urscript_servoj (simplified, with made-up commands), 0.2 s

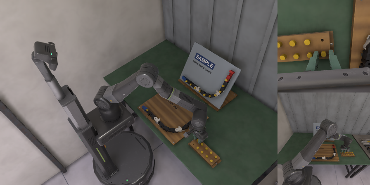R joints 56 56 63 0 60 125, 358 -549 35, 0 0 -100, 1 100 0, 26. Torso joints 481. Base. Camera -204 -1047 1393, 29 59 -76, 80 -59 -15
servoj([0.9693, 0.9860, 1.1011, 0.0016, 1.0530, 2.1780])
rq_move(196)
set_torso([0.481])
set_base([0.000, 0.000, 0.0000])

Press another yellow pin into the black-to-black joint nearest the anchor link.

servoj([0.9699, 0.9866, 1.1000, 0.0016, 1.0536, 2.1774])
rq_move(240)
set_base([0.000, 0.000, -0.0002])
